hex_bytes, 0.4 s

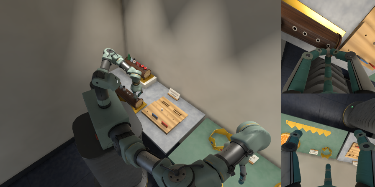R 360 726 265, 0 100 0, -45 0 89, 142, tips 0 -82 147, 71 41 147, -71 41 147. L -43 1052 952, 0 100 0, 97 0 25, 10, tips 0 14 147, 11 -6 147, -11 -7 147. Base. Camera 1193, -1 73 68, 100 1 0

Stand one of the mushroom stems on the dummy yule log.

800800800800800800000800800800800800800800800800800803882800800800FFF800800800800800800800800800800800800
